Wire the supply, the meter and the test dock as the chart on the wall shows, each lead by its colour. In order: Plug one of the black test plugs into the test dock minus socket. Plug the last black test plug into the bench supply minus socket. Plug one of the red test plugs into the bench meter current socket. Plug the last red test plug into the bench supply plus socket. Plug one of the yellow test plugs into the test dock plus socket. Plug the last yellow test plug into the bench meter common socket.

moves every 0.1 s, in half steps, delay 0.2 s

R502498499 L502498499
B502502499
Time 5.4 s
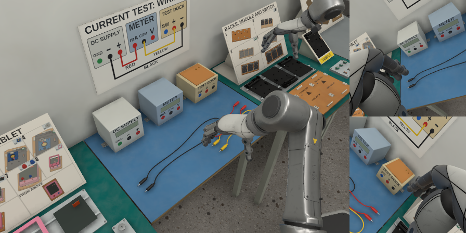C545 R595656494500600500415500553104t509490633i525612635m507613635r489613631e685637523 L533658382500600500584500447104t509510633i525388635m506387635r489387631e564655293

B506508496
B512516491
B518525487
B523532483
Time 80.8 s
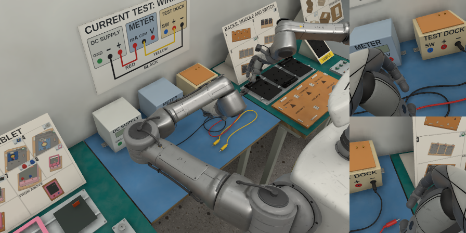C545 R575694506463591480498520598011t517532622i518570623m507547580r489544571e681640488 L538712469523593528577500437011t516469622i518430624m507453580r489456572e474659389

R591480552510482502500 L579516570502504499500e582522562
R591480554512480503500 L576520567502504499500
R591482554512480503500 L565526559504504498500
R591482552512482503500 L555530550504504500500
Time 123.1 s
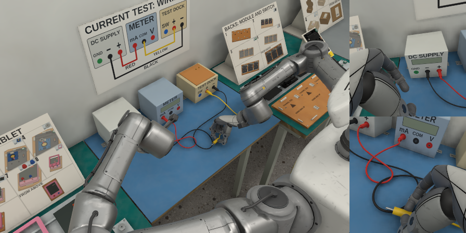C545 R536733450472593474433501574000t518540622i519561623m507548568r489546561e632664499 L471686406518593533588500453011t517468623i518430624m507453580r489457571e461627294

R478470510497536497500t502521491i504481489
R470470516494536496500t502523489i502478486
R464468518494538496500t503526486i501476484
R462470519495538498500t503527485i504475483
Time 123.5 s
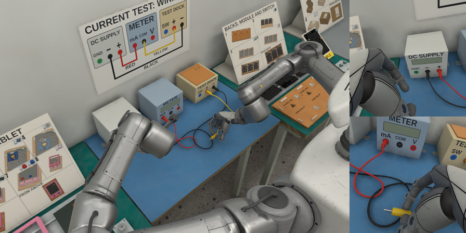C545 R533725452468593479455505589000t518541622i522561623m507549568r489546560e622664498 L471686406518593533588500453011t517468623i518430624m507453580r489457571e461627294

R461472520496536500500t503527485
R460480522496536500500t503527485
R458488523495538498500t503527486
R454496525496538500500t503527486
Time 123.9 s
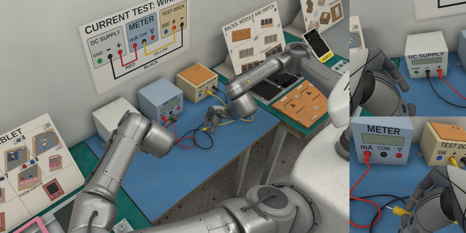C545 R525720456465592483477509597000t518541622i519561623m507549568r489546560e613664496 L471686406518593533588500453011t517468623i518430624m507453580r489457571e461627294

R452502525496536500500t503527486
R452504525496536500500t503527486
R454504525496538502500t503528486
R456506524496538502500t503528486e446496476
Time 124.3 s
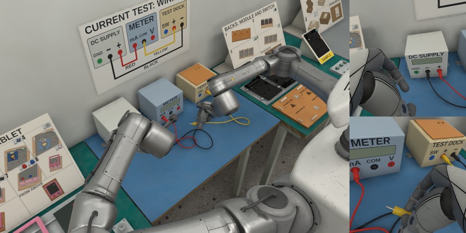C545 R515720461463592489504513599000t518541622i519561623m507549568r489546560e602665492 L471686406518593533588500453011t517468623i518430624m507453580r489457571e461627294

R458506525495536502500t503527486e448484477
R464506522495536504500t503527485e455488478
R472508521497536503500t503527485e460492478
R479512518497536503500t503527485e459492477
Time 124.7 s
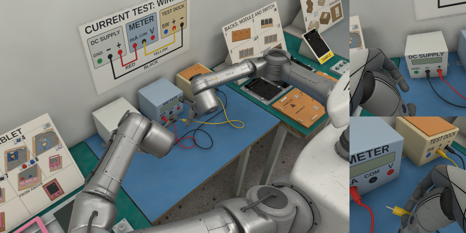C545 R505721467460592496530517594000t518541622i519561623m507549568r489546560e591665487 L471686406518593533588500453011t517468623i518430624m507453580r489457571e461627294

R483512516495536504500t503527486e467498480
R488512516495538504500t503527486e470496481
R488512516495536504500t503527486e466494478
R489510514497532503500t503527486
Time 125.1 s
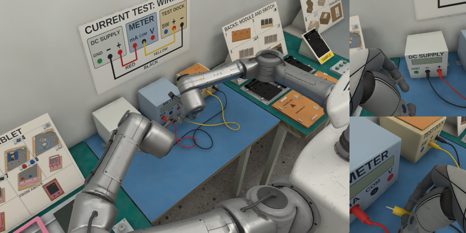C545 R499724471458591505556522580000t518541622i519561623m507549568r489546560e582663482 L471686406518593533588500453011t517468623i518430624m507453580r489457571e461627294

R491508510497526503500t503527486
R496506506499518503500t503527486
R500502504499510503500t503527486
Rt502524487i504478486
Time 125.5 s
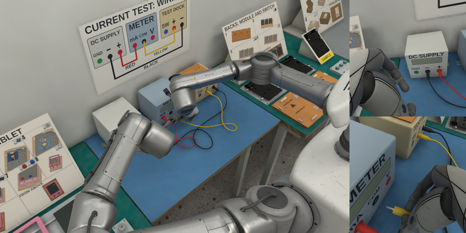C545 R496726474458590511571525567000t518541622i519561623m507549568r489546560e578663479 L471686406518593533588500453011t517468623i518430624m507453580r489457571e461627294

R503498501500502500500t501519491i503483490m500500499r500501499
Rt501514494i502488494m500501498
Rt501512495i501489495m500500499
Rt501513495
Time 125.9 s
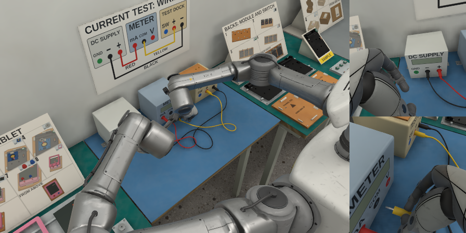C545 R496727475458590513574525563000t518541622i520561623m507549568r489547560e577664479 L471686406518593533588500453011t517468623i518430624m507453580r489457571e461627294

Rt501513494r500500501
Rt501513495m500500501
R499498503497502497500t501513495i502488494
R496498506494506496500t501513495
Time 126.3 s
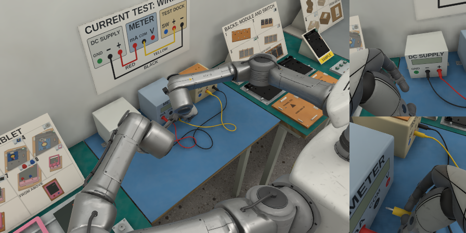C545 R496727475458590513574525563000t518540622i519561624m507549567r489547559e577664478 L471686406518593533588500453011t517468623i518430624m507453580r489457571e461627294

R493496510490510493500t501513495r500499500
R491496510490510493500t501513495
R491496510t501513494
R495498509t501516492i503485491
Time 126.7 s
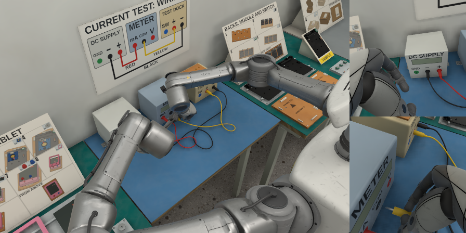C545 R495727476462592511577525559000t518540622i519561624m507549567r489547560e575664477 L471686406518593533588500453011t517468623i518430624m507453580r489457571e461627294

R495498509t501514494i503487493
R495498509t501513495i503488494
R496498506t501513495i502489494
R498498505t501513495i501488494
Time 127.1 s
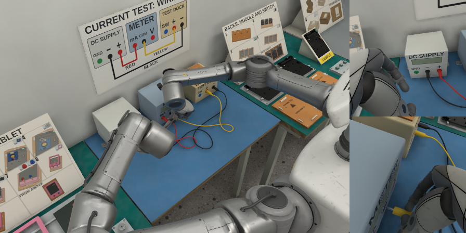C545 R493727478463593510579525556000t518540622i519561623m507549567r489546560e573663475 L471686406518593533588500453011t517468623i518430624m507453580r489457571e461627294

Rt501516493i501485492
Rt501519491i503482490
Rt502522489i504480487
Rt502525487i505477485
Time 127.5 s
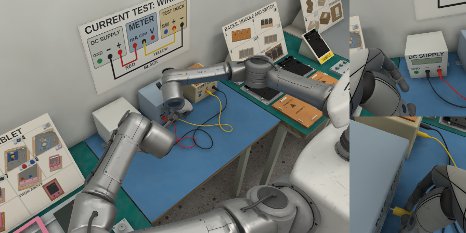C545 R492727479463593510579525556000t518540622i519561623m507549567r489546560e573663475 L471686406518593533588500453011t517468623i518430624m507453580r489457571e461627294

R502498504t503528485i505475483
R499498507t503528486
R494498511t503528485
R492498512t503528485
